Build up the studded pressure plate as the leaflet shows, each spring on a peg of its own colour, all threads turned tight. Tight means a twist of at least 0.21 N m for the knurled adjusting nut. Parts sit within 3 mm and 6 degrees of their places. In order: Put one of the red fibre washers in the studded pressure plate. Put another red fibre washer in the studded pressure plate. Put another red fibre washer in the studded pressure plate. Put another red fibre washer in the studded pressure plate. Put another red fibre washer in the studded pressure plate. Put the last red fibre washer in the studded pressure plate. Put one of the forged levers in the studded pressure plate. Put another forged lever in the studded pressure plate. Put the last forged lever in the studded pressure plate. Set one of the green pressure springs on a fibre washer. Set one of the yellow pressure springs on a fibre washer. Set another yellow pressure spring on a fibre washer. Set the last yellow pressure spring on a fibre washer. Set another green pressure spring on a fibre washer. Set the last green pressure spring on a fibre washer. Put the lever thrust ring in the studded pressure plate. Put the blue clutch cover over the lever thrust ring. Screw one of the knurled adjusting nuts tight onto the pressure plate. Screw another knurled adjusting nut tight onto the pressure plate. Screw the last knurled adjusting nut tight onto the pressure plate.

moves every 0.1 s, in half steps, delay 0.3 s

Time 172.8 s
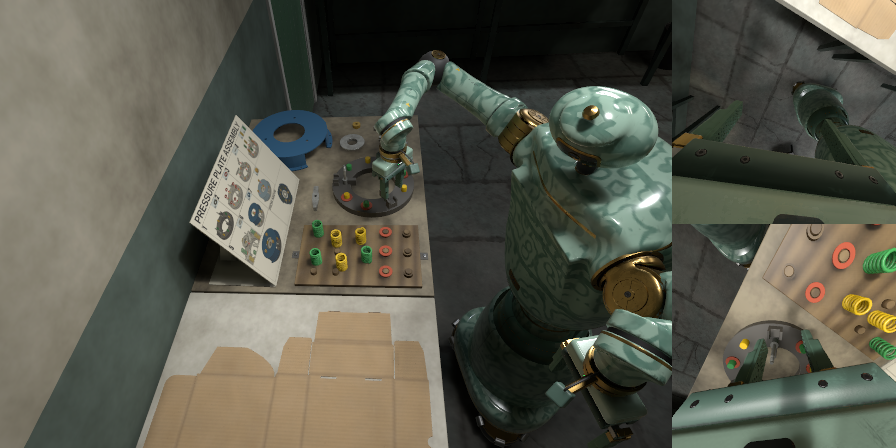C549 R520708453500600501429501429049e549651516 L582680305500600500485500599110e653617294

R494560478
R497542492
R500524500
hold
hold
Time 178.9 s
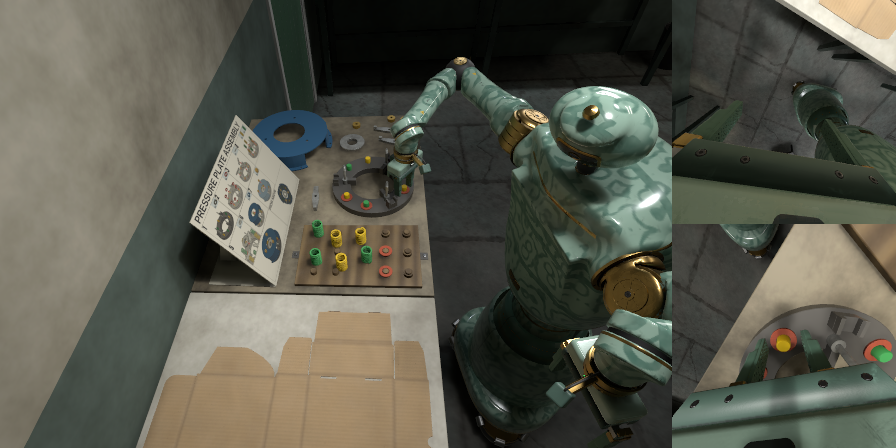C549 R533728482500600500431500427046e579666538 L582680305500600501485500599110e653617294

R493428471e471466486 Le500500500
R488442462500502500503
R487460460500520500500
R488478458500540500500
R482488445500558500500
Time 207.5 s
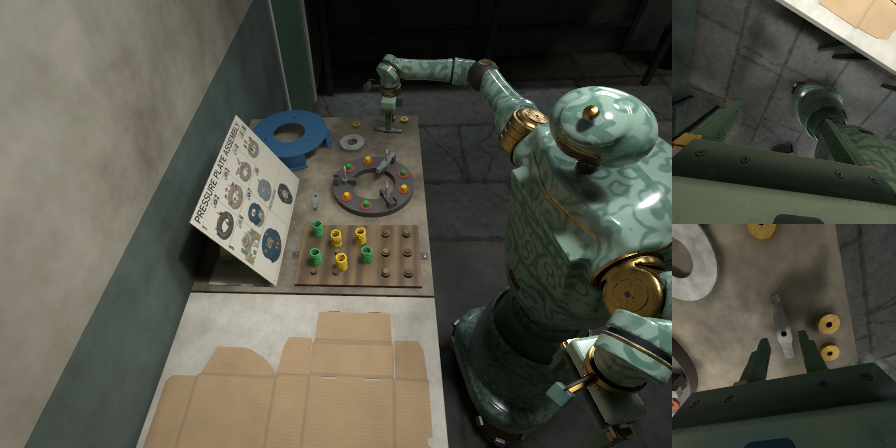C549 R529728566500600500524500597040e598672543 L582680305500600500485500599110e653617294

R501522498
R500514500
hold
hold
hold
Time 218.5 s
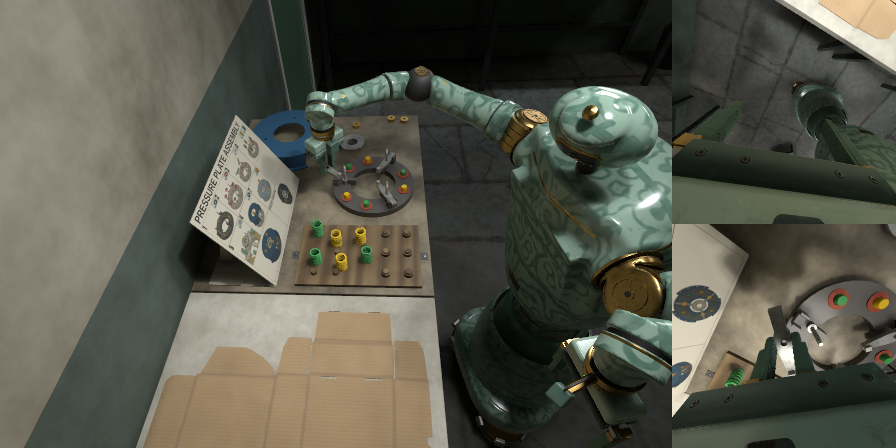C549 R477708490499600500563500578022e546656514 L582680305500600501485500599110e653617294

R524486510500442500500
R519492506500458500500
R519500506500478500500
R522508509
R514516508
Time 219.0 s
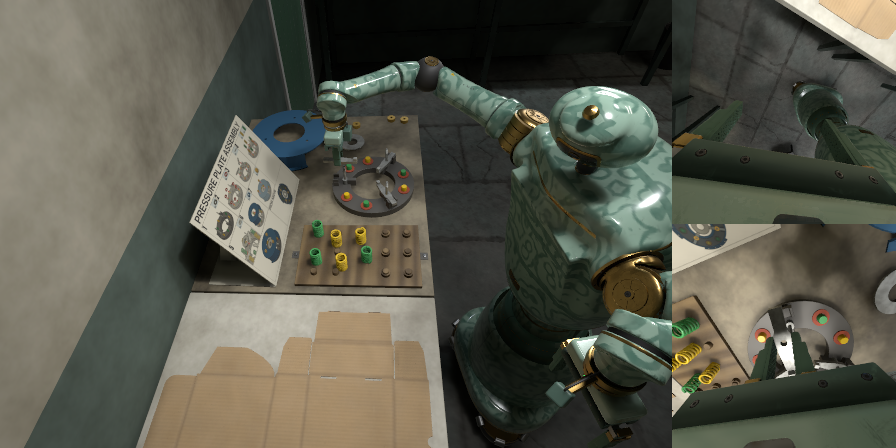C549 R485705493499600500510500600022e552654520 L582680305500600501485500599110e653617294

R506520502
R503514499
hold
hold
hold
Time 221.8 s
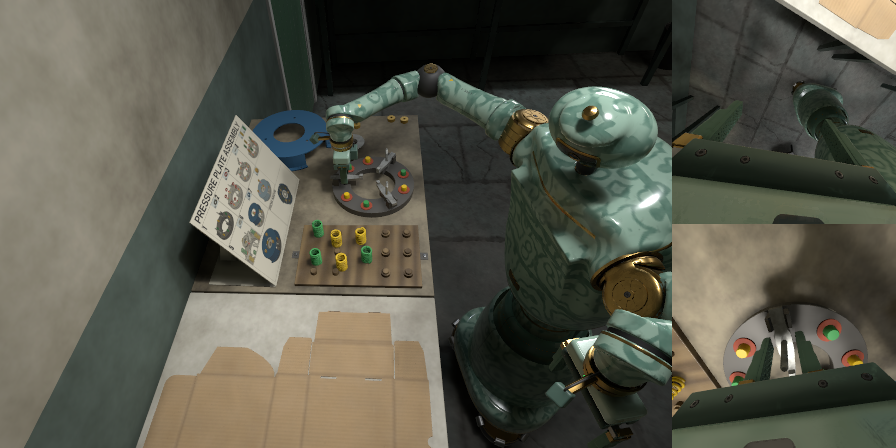C549 R487723494499600500507500600032e554660523 L582680305500600501485500599110e653617294

R503408493500500500511
R505426478500502500500
R508452460501506498500
R512482436501512498500
R516502416500516500500
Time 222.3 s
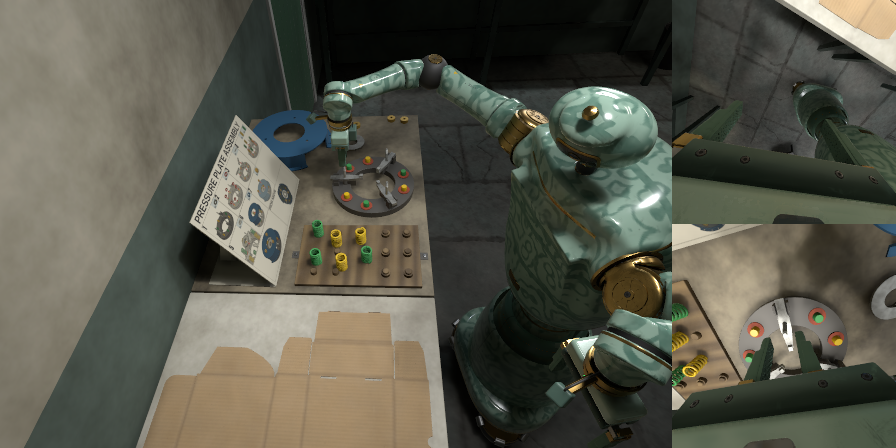C549 R488701493499600500507500600043e554651521 L582680305500600500485500599110e653617294

R519514404500516500500
R521516400500516500500
R521518400498518499500
R521518400498518499500
R521518400498516499500
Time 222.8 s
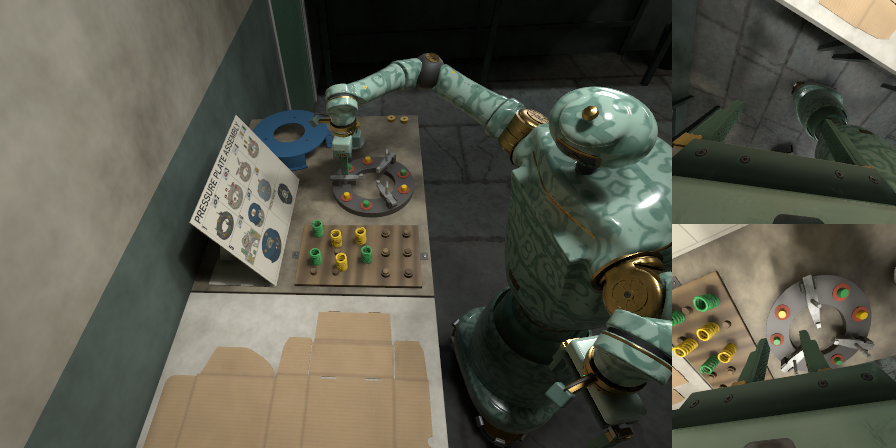C549 R491699471499600501520499598043e548651514 L582680305500600500485500599110e653617294

R519516399497516501500
R519516399499518502500
R520518402500518500500
R520520402498516499500
R518520406498516499500
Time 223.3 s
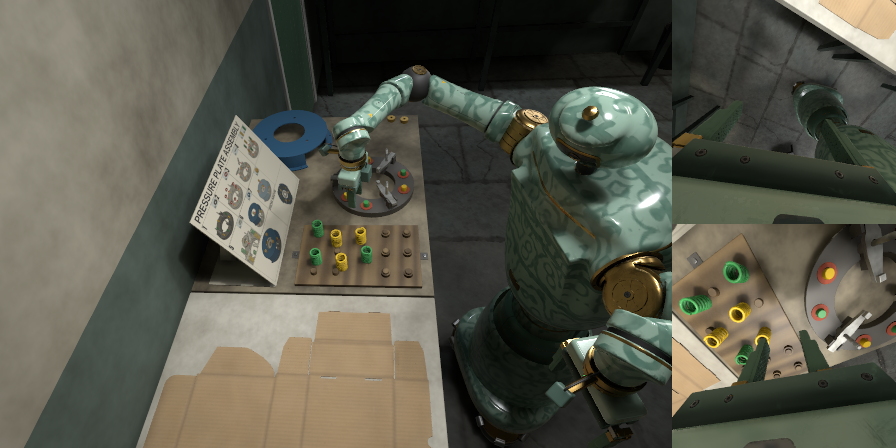C549 R497704443499600500536500593043e538653500 L582680305500600500485500599110e653617294

R514530426498514499500
R510538450497508501500
R506536476
R502526494
R500514500500500500500
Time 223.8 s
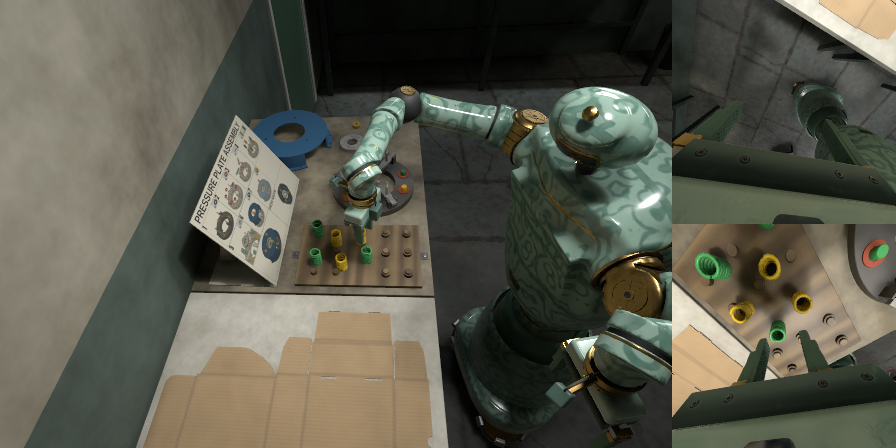C549 R501712419500600500549500587043e531659485 L582680305500600500485500599110e653617294

hold
hold
hold
hold
R502506501
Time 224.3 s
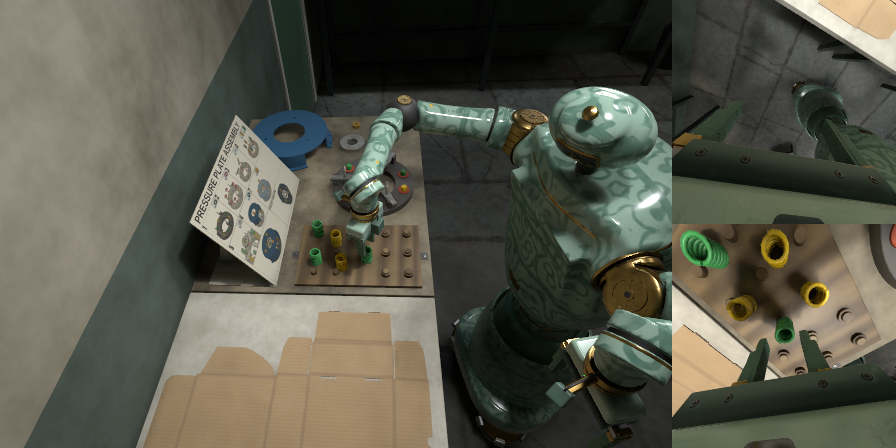C549 R501717417500600500549500587043e530661484 L582680305500600501485500599110e653617294

R502516501
R502528501
R500536500
R499530502
R502520501
R502510501
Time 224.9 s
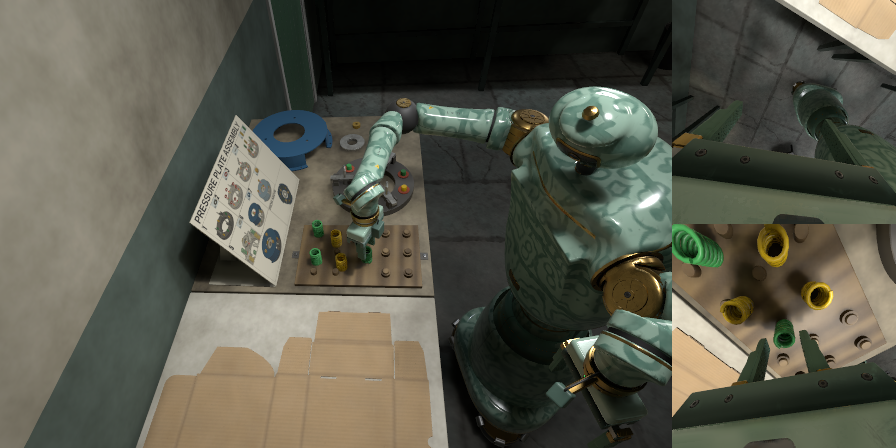C549 R501722417500600500549500587043e530664484 L582680305500600501485500599110e653617294

hold
hold
R500498500500500500479
hold
hold
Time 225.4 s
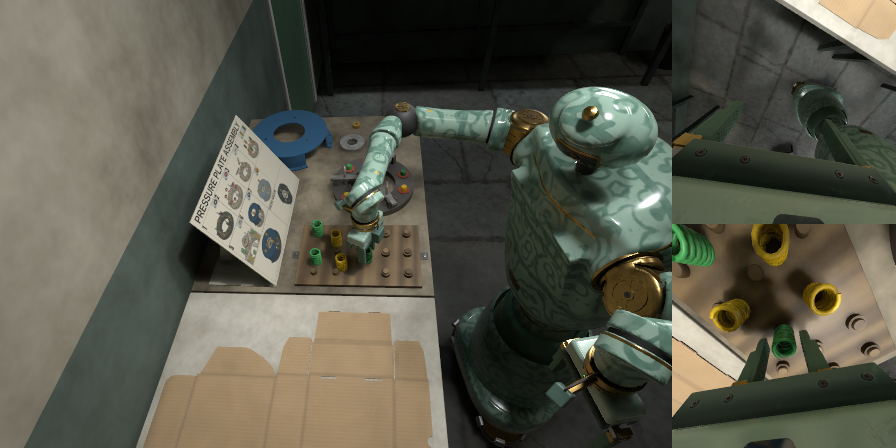C549 R501725418500600500549500587043e530666484 L582680305500600501485500599110e653617294

hold
R502496501
R502486501
R500472500
R500454504
R501440513
R503434538
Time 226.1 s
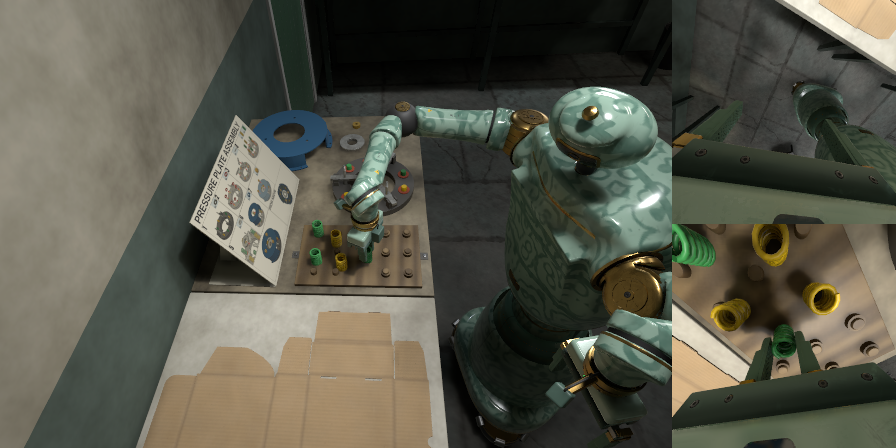C549 R501723418500600500549500587030e530664484 L582680305500600501485500599110e653617294

R503440564
R503458586
R505476600
R506488605
R506498605
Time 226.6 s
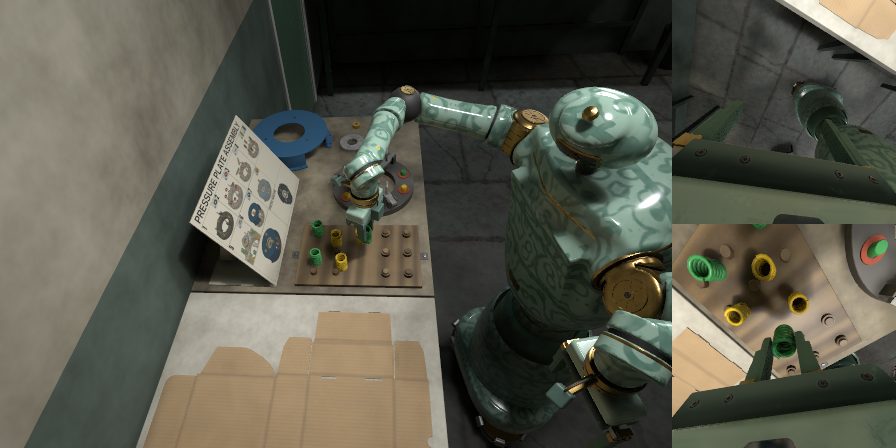C549 R502708428499600500549501587030e535656496 L582680305500600501485499599110e653617294

R504508604
R503516601
R503528580e541508548
R503540555
R502536527
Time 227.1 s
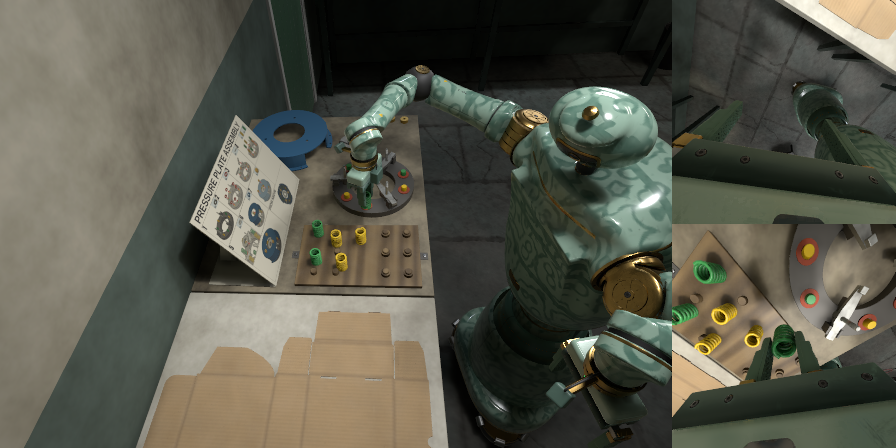C549 R503707457500600499549501587030e548657516 L582680305500600501485499599110e653618294

R501528507
R500516500
hold
hold
hold
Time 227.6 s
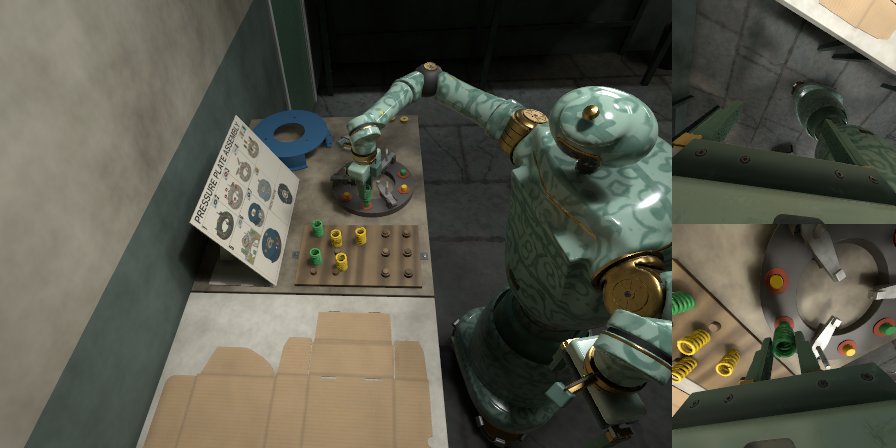C549 R503716467500600500549500587030e552660521 L582680305500600501485500599110e653617294

hold
R502502501
R502506501
R502508501
R501508498
R501512498
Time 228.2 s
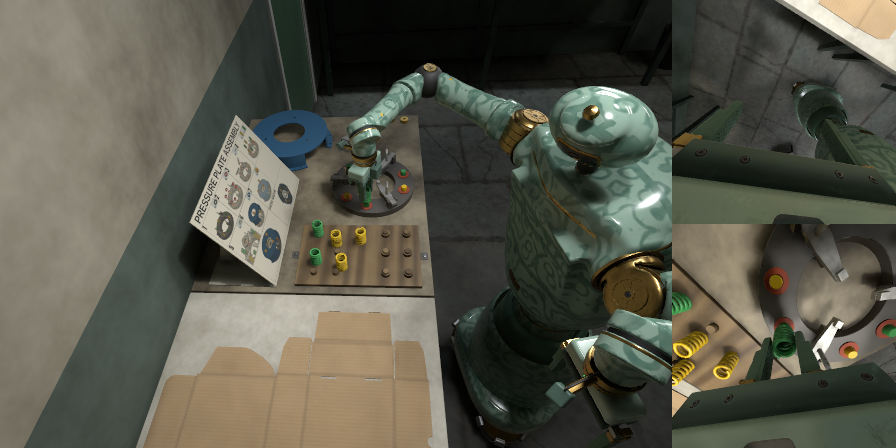C549 R503717467500600500549500587030e552660521 L582680305500600501485500599110e653617294

R502514501
R502512501
R500510500
hold
hold
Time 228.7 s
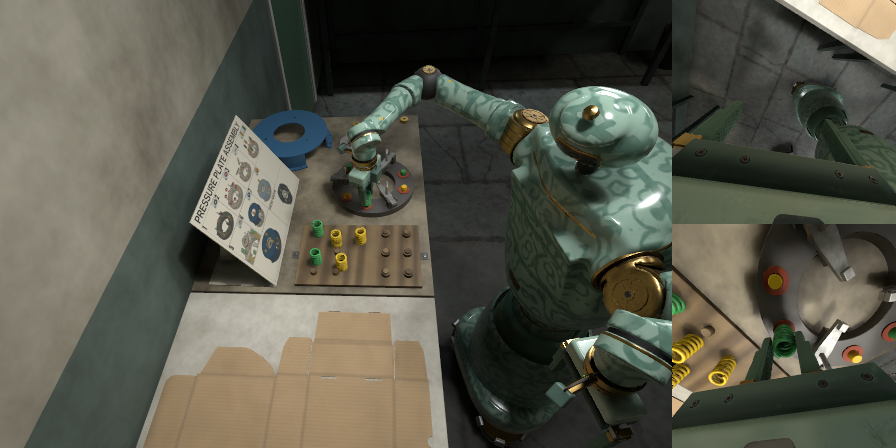C549 R503721467500600500549500587030e552662521 L582680305500600501485500599110e653617294

hold
R502500501500500500510
hold
hold
hold
R500492500
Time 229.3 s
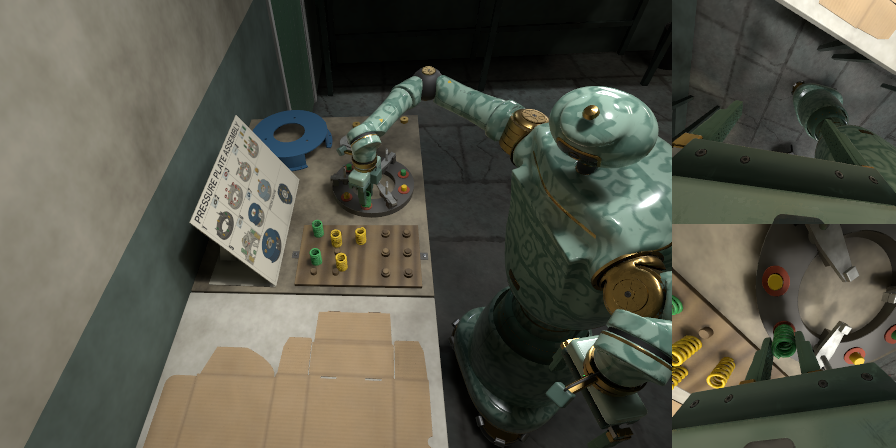C549 R503722467500600500549500587041e552662521 L582680305500600501485500599110e653617294

R500480500
R501460498
R501438494
R499434482500500500503
R495444461
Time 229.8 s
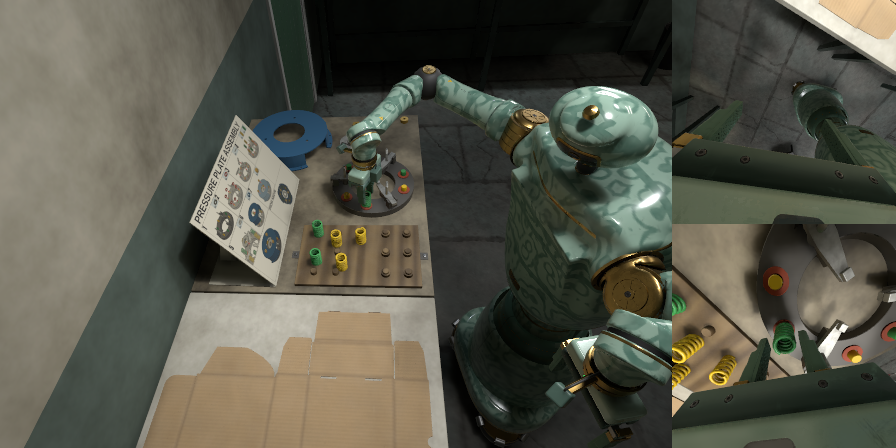C549 R503717467500600500549500587040e552660521 L582680305500600501485500599110e653617294

R490466437
R487488414
R485502402
R485510402
R489524419
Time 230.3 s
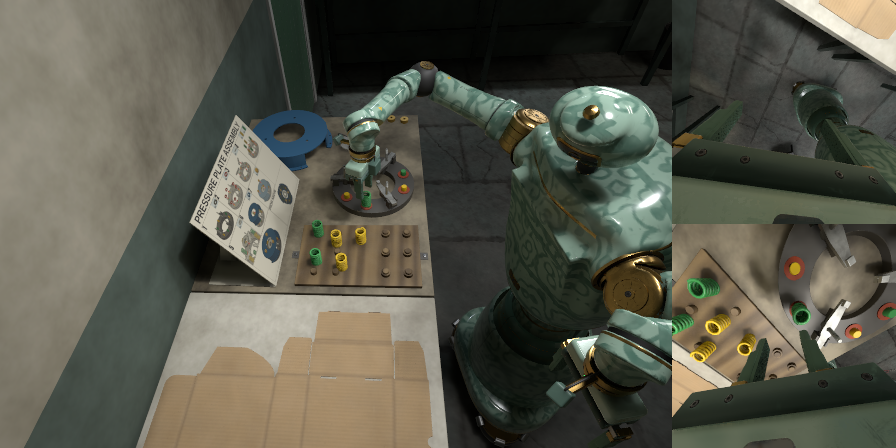C549 R501705453500600500549500587043e544655511 L582680305500600500485500599110e653617294

R493540445
R497546472
R499538491
R501524498
hold
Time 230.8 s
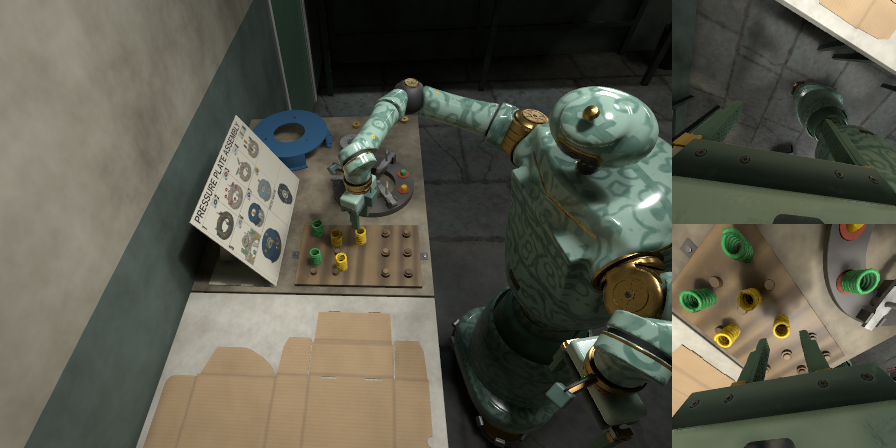C549 R498713434500600500550500587043e535658497 L582680305500600500485500599110e653617294

hold
hold
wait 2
R500508500
R500516500
R500528500
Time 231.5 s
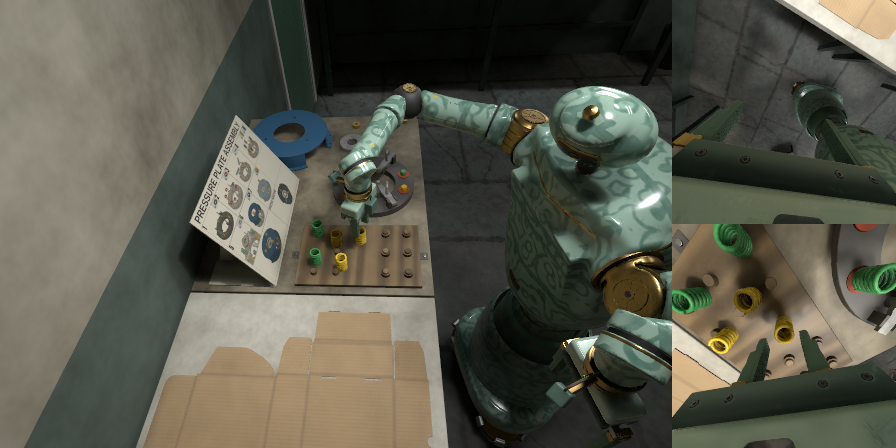C549 R498717434500600500549500587043e535660497 L582680305500600501485500599110e653617294

R500534500
R502530501
R502520501
hold
hold
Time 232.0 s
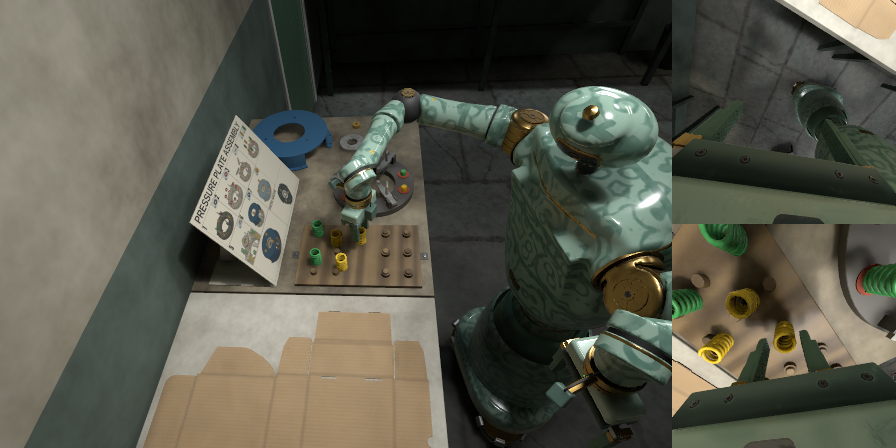C549 R498724434500600500549500587043e534664497 L582680305500600501485500599110e653617294

R500498500500500500478
hold
hold
hold
R500498500
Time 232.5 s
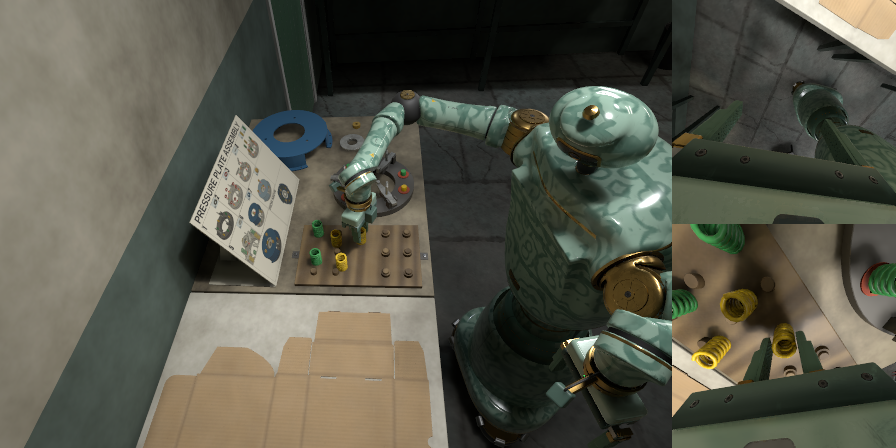C549 R498725434500600500549500587029e534665497 L582680305500600501485500599110e653617294

R500490500
R501478503
R499464506
R498454514
R492456538
R486464564
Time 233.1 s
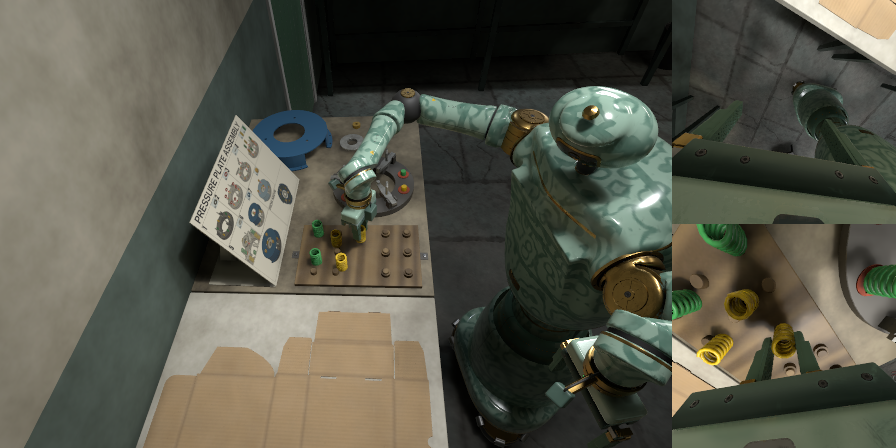C549 R498721435500600500549500587029e535663497 L582680305500600501485500599110e653617294

R483474582
R481484590
R480492594
R480496594
R482500588
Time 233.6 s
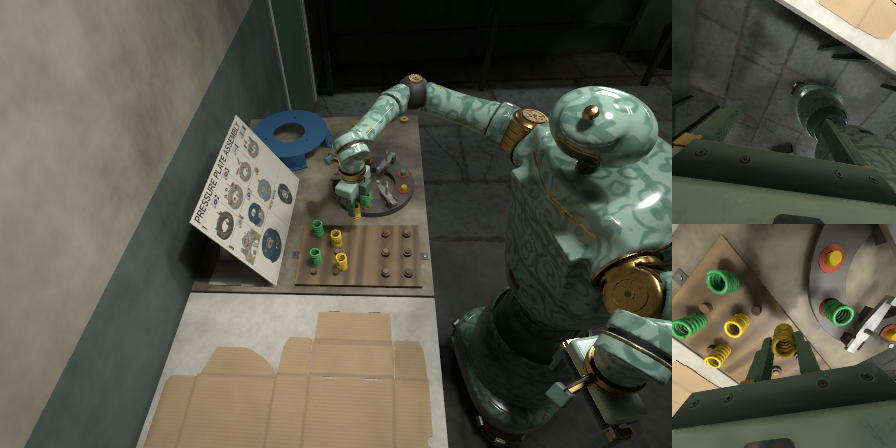C549 R494712452500600500549500587029e541658508 L582680305500600501485500599110e653617294

R483502580
R486508559
R491512535
R497516516
R500516504
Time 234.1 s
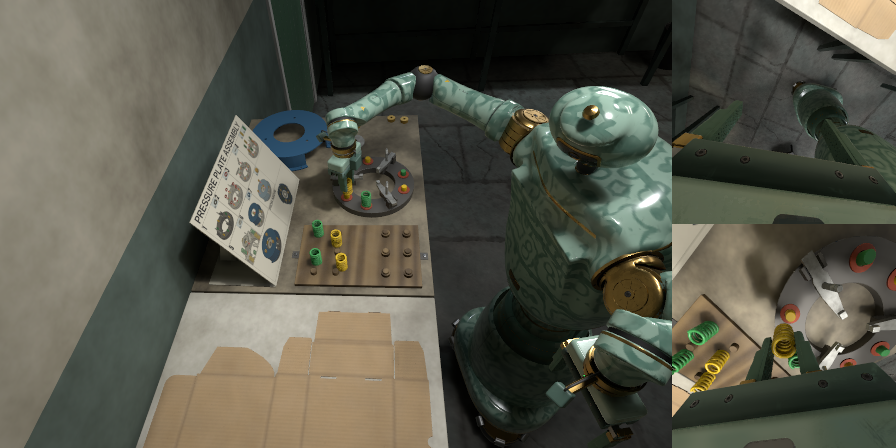C549 R489713475500600499549500587029e548659517 L582680305500600501485500599110e653617294

R500510500
hold
hold
hold
hold
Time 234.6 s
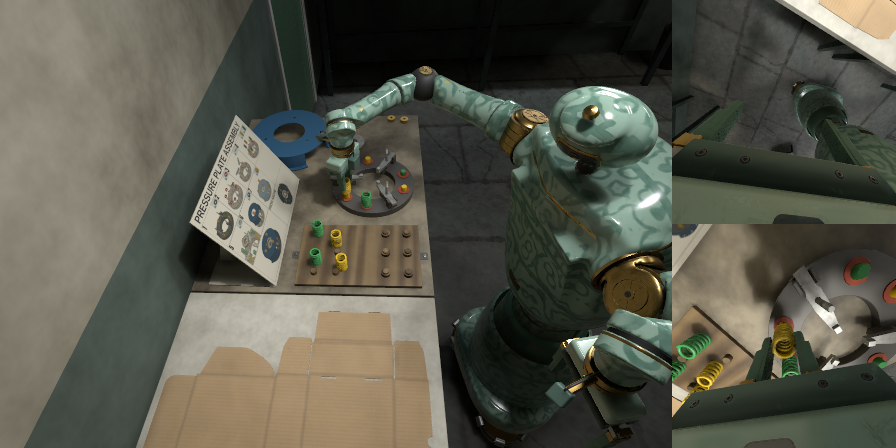C549 R488716477500600500549500587029e549660518 L582680305500600501485500599110e653617294

R503504499
R503508499
R502508501
R500508500
R500510500
R502512501
R502514501
R500512500
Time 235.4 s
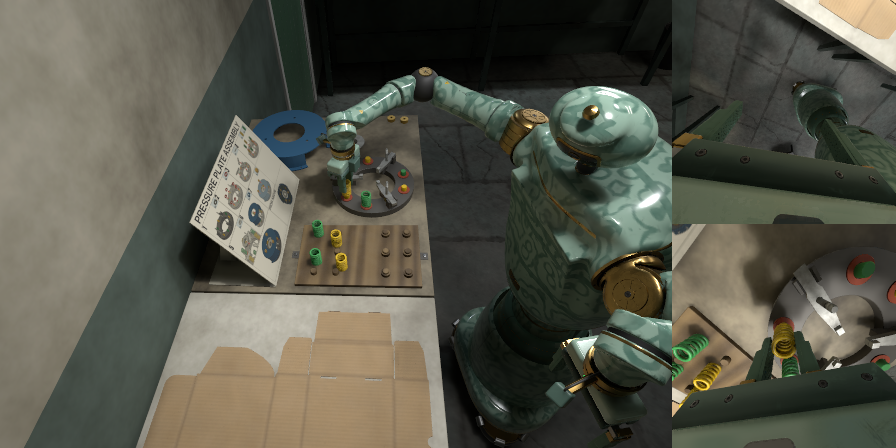C549 R489719477500600500549500587029e549662518 L582680305500600501485500599110e653617294

hold
hold
R502500501500500500511
hold
hold
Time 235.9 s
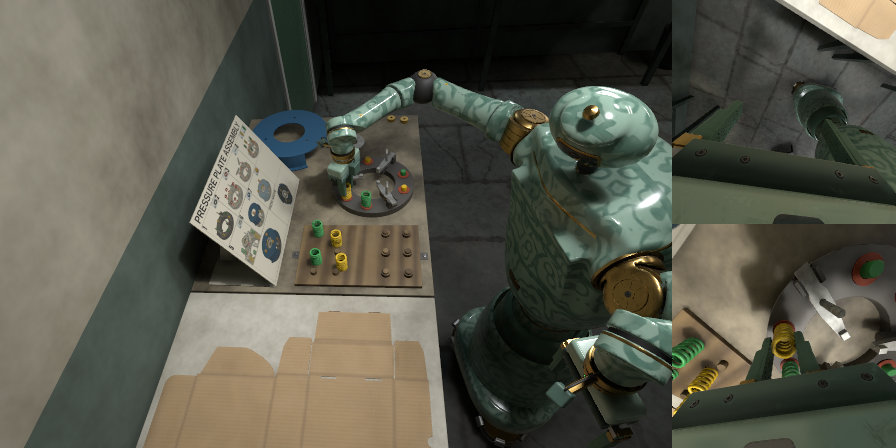C549 R489722477500600500549500587029e548663518 L582680305500600501485500599110e653617294

hold
R500498500
R500488500
R500470500
R500444500
R502426496500500500503e501460494
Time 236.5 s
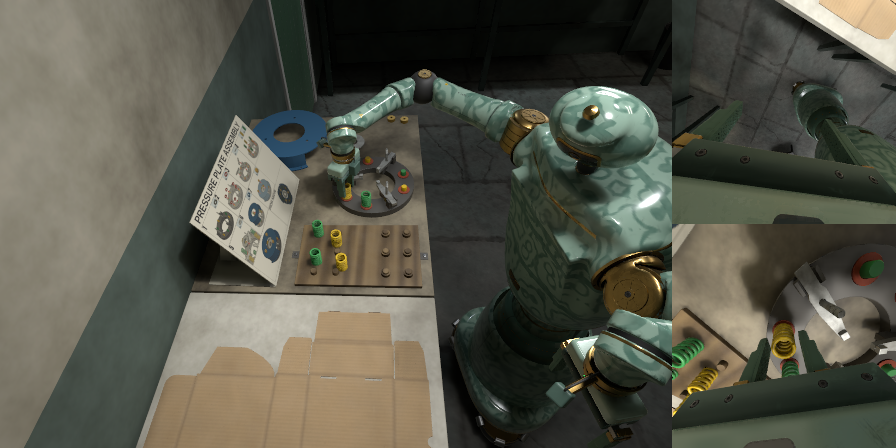C549 R489721477500600500550500587040e549662518 L582680305500600501485500599110e653617294

R502424486
R499436471
R497462446
R496486422
R496504407
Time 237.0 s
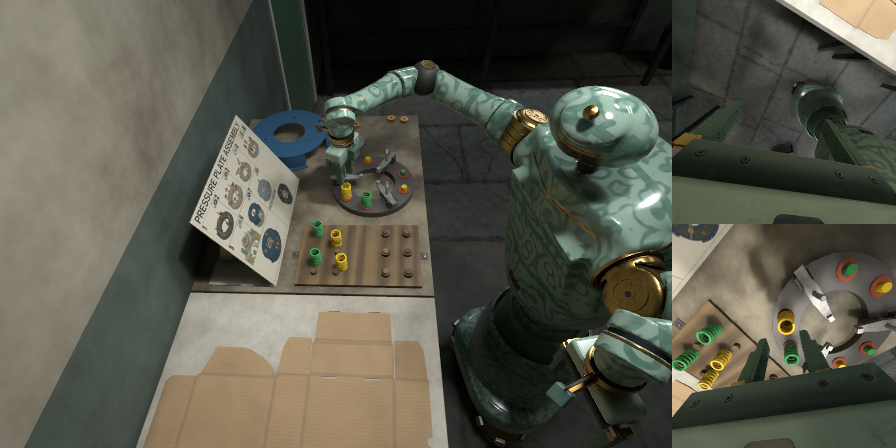C549 R489703474500600500550500587043e548654515 L582680305500600500485500599110e653617294

R495512400
R494514395
R494516395
R494516395
R494514395
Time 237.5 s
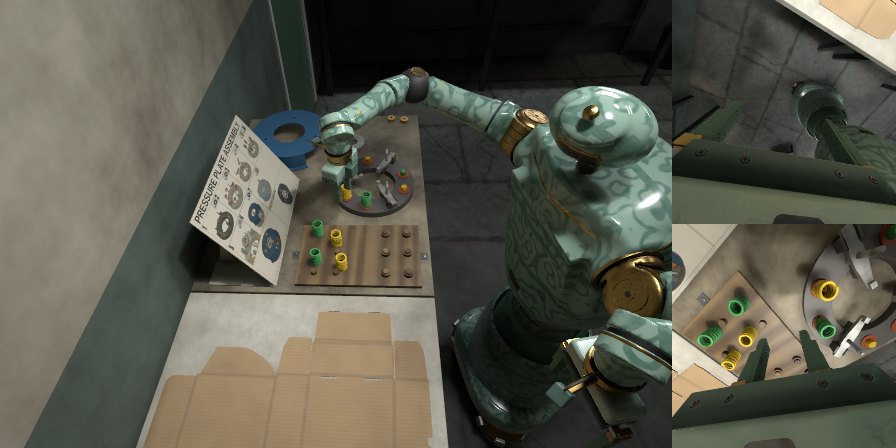C549 R487704448500600500550500587043e538653500 L582680305500600500485500599110e653617294

R496516398
R496518403
R496528422
R497536446
R498534473
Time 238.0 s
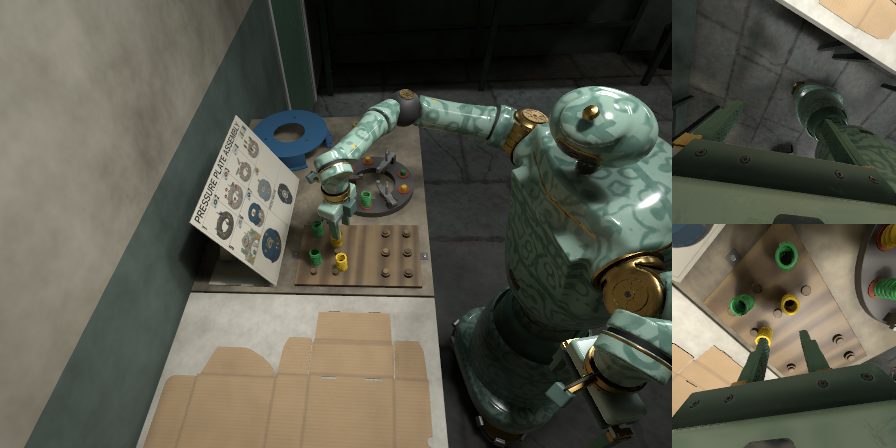C549 R485709420500600500550499587043e530656477 L582680305500600500485500599110e653617294

R499526493
R500516500
hold
hold
hold
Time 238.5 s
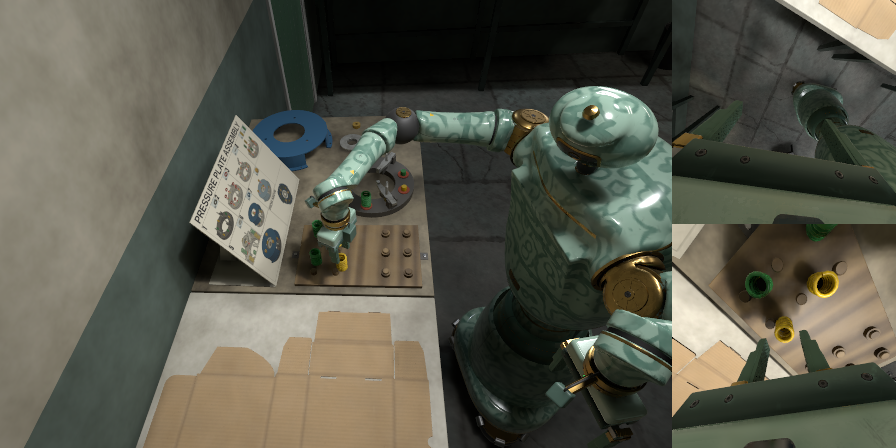C549 R484717412500600500550500587043e528661470 L582680305500600500485500599110e653617294

hold
R502506501
R502514501
R499526502
R499536502
R502530501
R502520501
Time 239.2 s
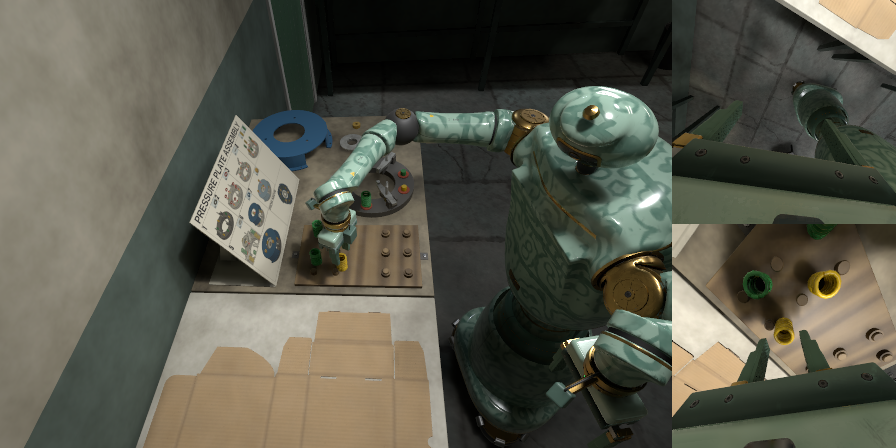C549 R484719412500600500549500587043e528663471 L582680305500600501485500599110e653617294

hold
hold
R500498500499500502478
hold
hold
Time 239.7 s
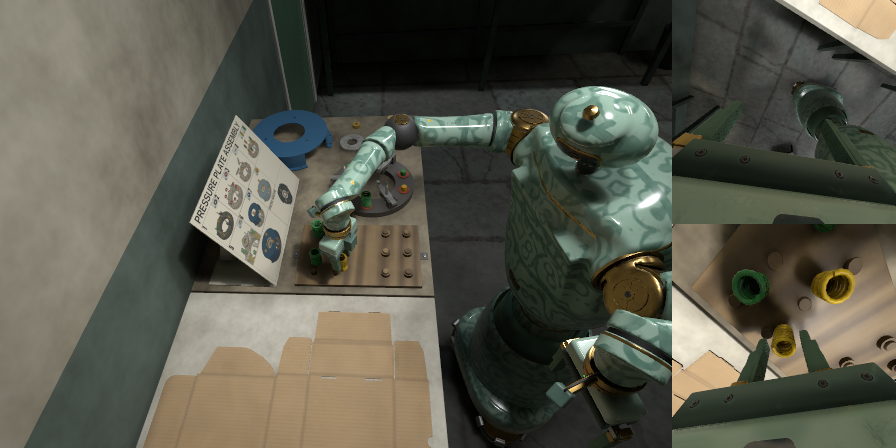C549 R484725413500600500550500587043e528665471 L582680305500600501485500599110e653617294

hold
hold
R500488500
R502474501500500500504
R502454505
R504440517
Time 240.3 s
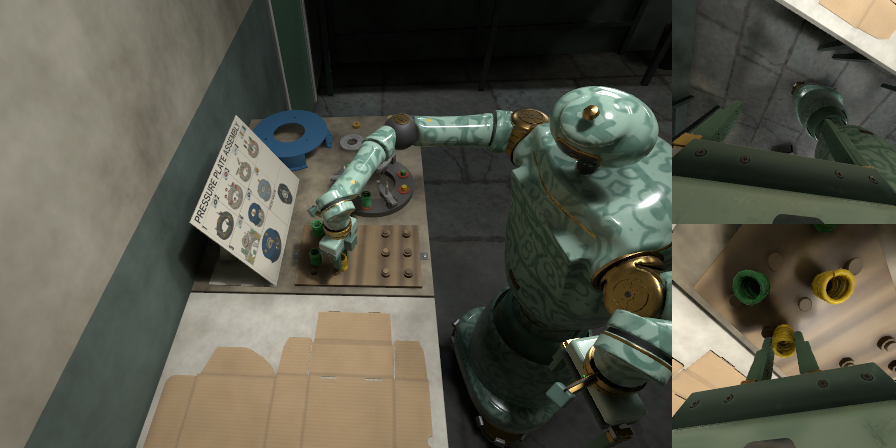C549 R484725413499600500550501587029e528665471 L582680305500600501485500599110e653617294

R511438541
R517444568
R519458588
R521472598
R522484601
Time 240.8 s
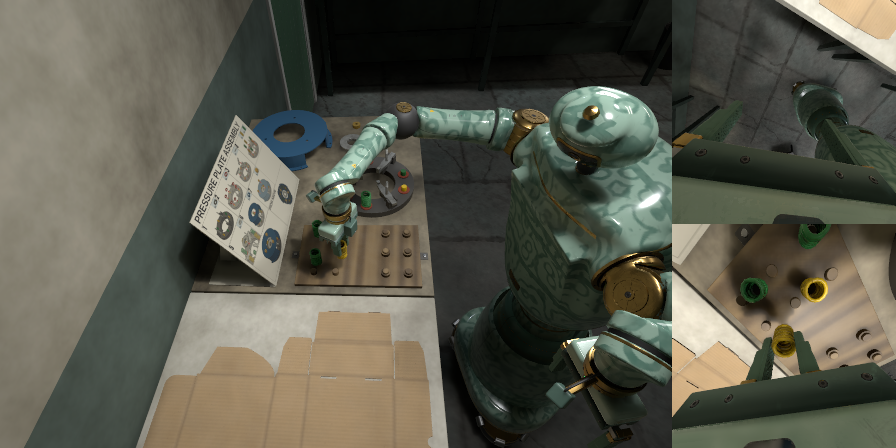C549 R486711419499600500550501587029e530656480 L582680305500600501485499599110e653617294

R522492603
R523496605
R523498605
R523500605
R523500603503500499500
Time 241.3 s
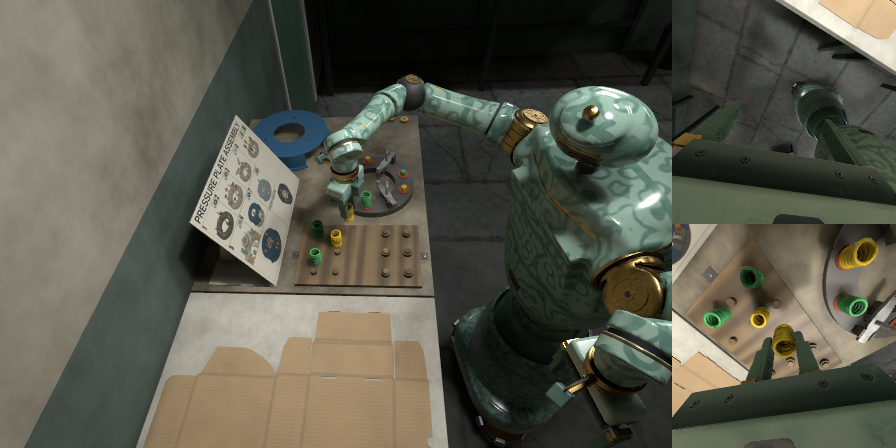C549 R491706446499600499550501587029e540654504 L582680305500600501485499599110e653617294

R522500603
R522500603
R523500603
R522500603
R522502603
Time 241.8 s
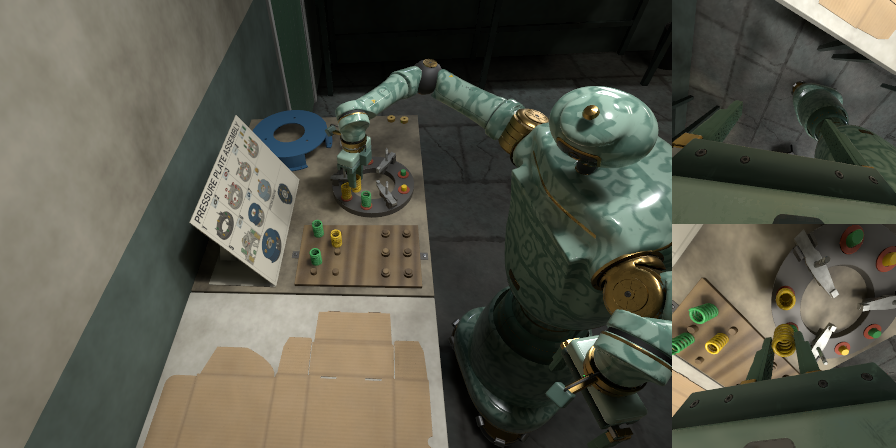C549 R498706474499600500549501587029e555656523 L582680305500600501485499599110e653617294

R522506603
R522512601
R522518596
R516526579
R510534554
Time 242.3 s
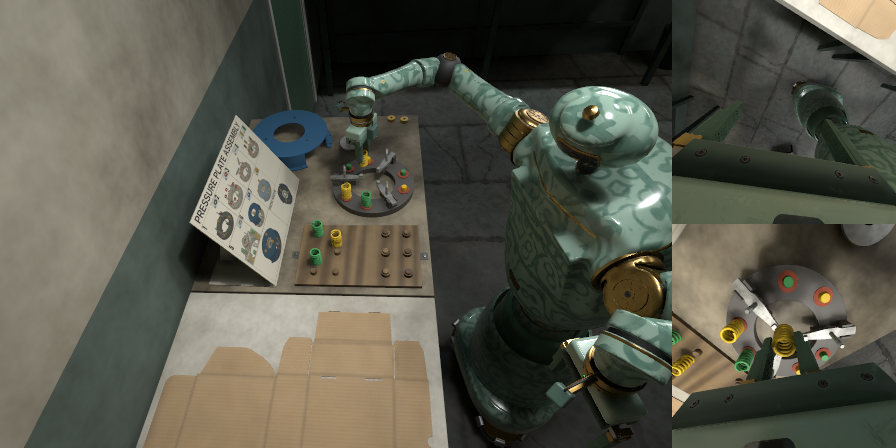C549 R504707503499600500549501587029e571660534 L582680305500600501485499599110e653617294

R506534527
R503526508
R502514501
hold
hold
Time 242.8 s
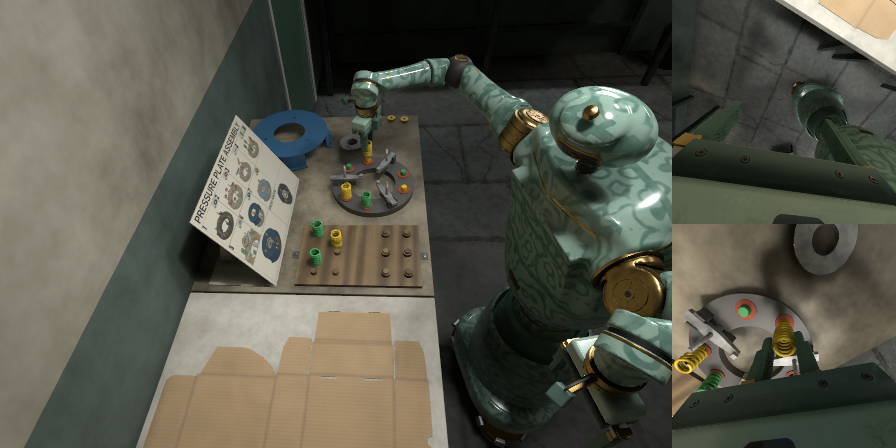C549 R507715518500600500549500587029e577664537 L582680305500600501485500599110e653617294

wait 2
R501502498
R499506497
R500510500
R500510500
R502512501
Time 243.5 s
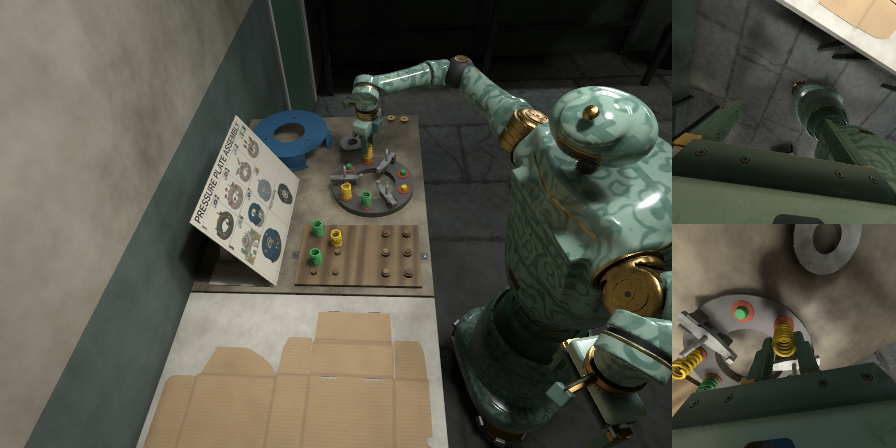C549 R507717518500600500549500587029e577665537 L582680305500600500485500599110e653617294

R500514500499500502500
R500512500
R502510501
R503506499
hold
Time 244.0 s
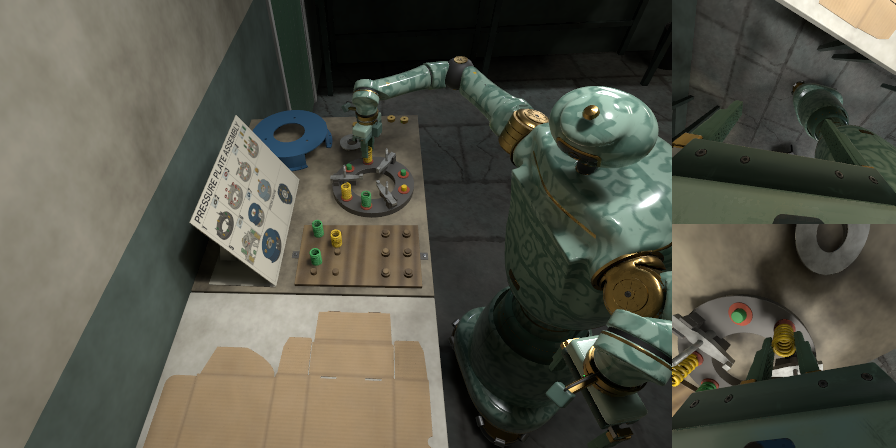C549 R507721518499600500549501587029e577665538 L582680305500600500485500599110e653617294

hold
R500504500499500497512
hold
R502504501500500500500
hold
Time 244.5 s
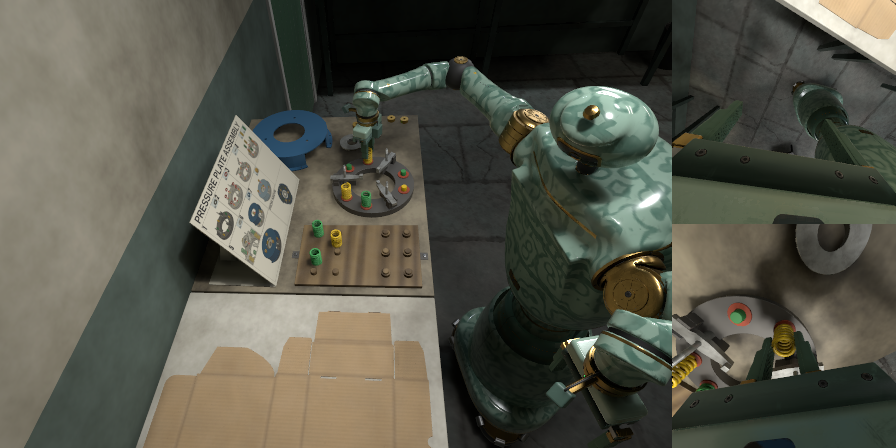C549 R507721518499600500549500587029e577665537 L582680305500600501485500599110e653617294

R503496499
R500486500
R500472500
R500446500
R499424497500500500503
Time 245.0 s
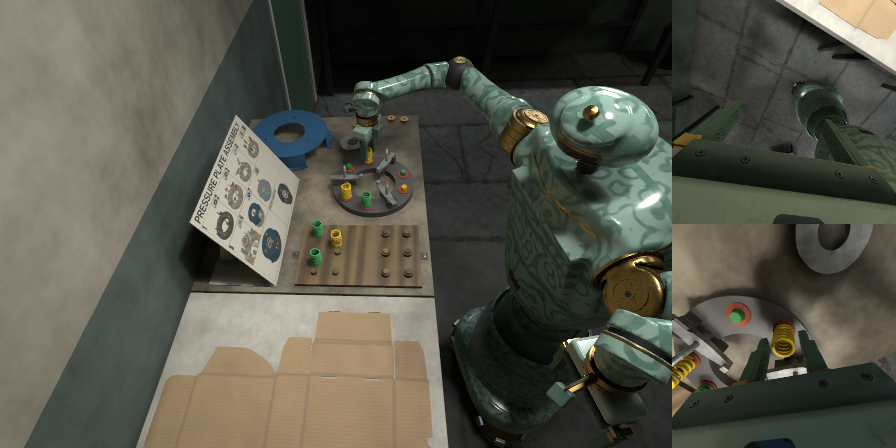C549 R507721518500600500549500587041e577665538 L582680305500600500485500599110e653617294

R497422486
R493436471e481472490 Le502500501
R483460447
R477484425
R474502408
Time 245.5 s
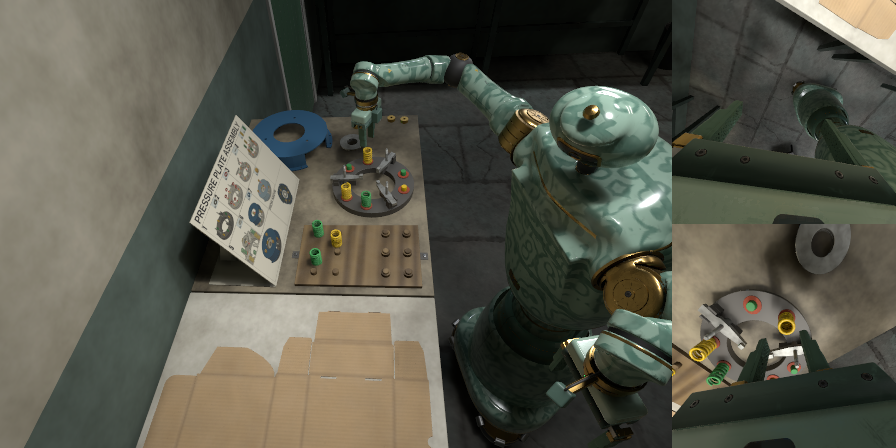C549 R506703515499600500549501587044e575661536 L582680305500600500485500599110e653617294

R471508401
R469510400
R470510398
R471510399
R471510399
